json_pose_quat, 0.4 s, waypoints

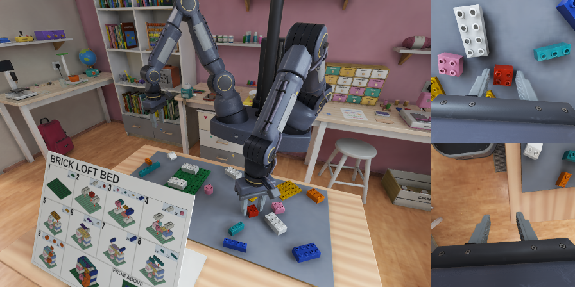R 260 -441 130, 0 0 -100, 100 -1 0, 45. L 511 85 28, 1 0 -100, 63 -78 0, 45. Base. Camera 994 162 557, -79 -33 -51, -39 92 0
{"right": {"position": [0.260, -0.441, 0.130], "rotation": [0.002, -0.711, -0.703, 0.001], "gripper": 0.045}, "left": {"position": [0.511, 0.085, 0.028], "rotation": [0.000, 0.942, 0.334, 0.003], "gripper": 0.045}, "base": [0.000, 0.000, 0.000]}

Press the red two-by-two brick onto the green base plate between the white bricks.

{"left": {"rotation": [-0.002, 0.942, 0.334, 0.002], "gripper": 0.001}}
